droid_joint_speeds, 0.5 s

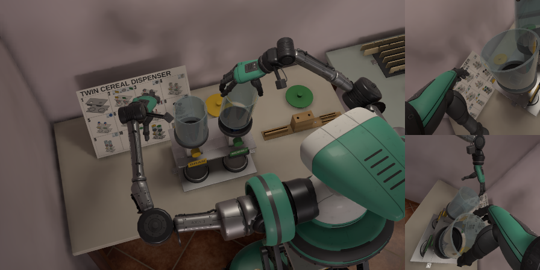R joints 83 5 -50 88 76 -85 0, 439 145 1196, 2 9 -100, 26 96 9, 96, tips 15 -15 122, 21 106 124, 4 106 125, -13 102 122, -28 98 106. L joints -12 92 30 97 104 -68 -18, 469 442 1124, 0 1 -100, -90 43 0, 96, tips 15 26 115, 21 -120 115, 4 -120 116, -12 -121 113, -28 -116 93. Torso joints 302. Base. Camera -394 487 2464, 49 -12 -86, -28 -96 -2

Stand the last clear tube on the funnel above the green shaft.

[-0.01, 0.00, 0.00, 0.00, 0.00, 0.01, 0.00, 0.05, 0.000, 0.000, 0.000, 0.000, 0.000, 0.000, 0.000, 0.000, 0.000, 0.000, 0.000, 0.000, 0.000, 0.000, 0.000, 0.00, 0.00, 0.00, 0.00, 0.00, 0.00, 0.00, 0.00, 0.000, 0.000, 0.000, 0.000, 0.000, 0.000, 0.000, 0.000, 0.000, 0.000, 0.000, 0.000, 0.000, 0.000, 0.000, 0.000, 0.000, 0.000, 0.000]
